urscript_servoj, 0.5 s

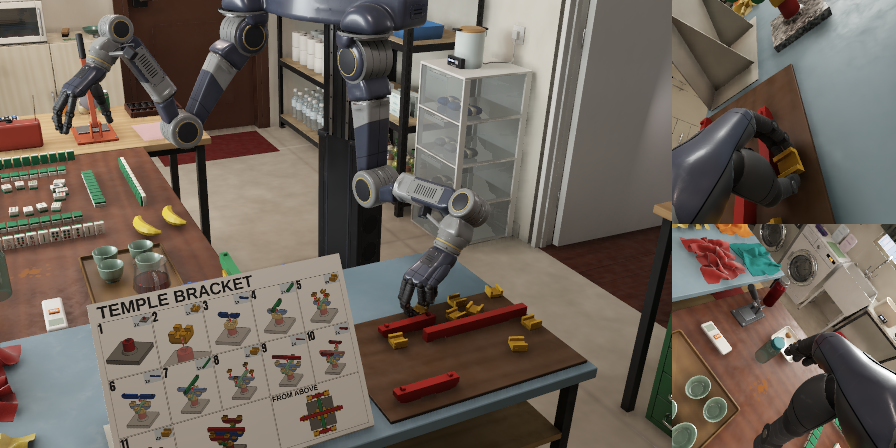R joints 11 45 4 104 7 -113 -11, 521 -280 319, 0 0 -100, 100 0 0, 96, tips 15 -12 123, 21 106 124, 4 106 125, -13 107 122, -28 104 102. L joints 82 15 -2 81 38 -94 -86, 251 525 33, 0 0 -100, -99 17 0, 25, tips 15 -28 124, 24 -68 125, 7 -68 125, -10 -40 58, -21 -41 53. Torso joints 686. Base. Camera 1340 1281 837, -67 -61 -42, -68 73 1
servoj([0.2006, 0.7851, 0.0736, 1.8122, 0.1188, -1.9673, -0.1875]) # right
rq_move(0) # right
set_thumb([0.015, -0.012, 0.123]) # right
set_index([0.021, 0.106, 0.124]) # right
set_middle([0.004, 0.106, 0.125]) # right
set_ring([-0.013, 0.107, 0.122]) # right
set_little([-0.028, 0.104, 0.102]) # right
servoj([1.4268, 0.2547, -0.0340, 1.4146, 0.6578, -1.6425, -1.5075]) # left
rq_move(188) # left
set_thumb([0.015, -0.028, 0.124]) # left
set_index([0.024, -0.068, 0.125]) # left
set_middle([0.007, -0.068, 0.125]) # left
set_ring([-0.010, -0.040, 0.058]) # left
set_little([-0.021, -0.041, 0.053]) # left
set_torso([0.686])
set_base([0.000, 0.000, 0.0000])

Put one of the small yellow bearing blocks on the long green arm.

servoj([1.2571, 0.1819, -0.0791, 1.6514, 0.5846, -1.5060, -1.0414]) # left
rq_move(227) # left
set_thumb([0.016, -0.043, 0.120]) # left
set_index([0.023, -0.060, 0.123]) # left
set_middle([0.006, -0.060, 0.123]) # left
set_ring([-0.011, -0.042, 0.056]) # left
set_little([-0.021, -0.042, 0.051]) # left
set_base([0.000, 0.000, 0.0001])
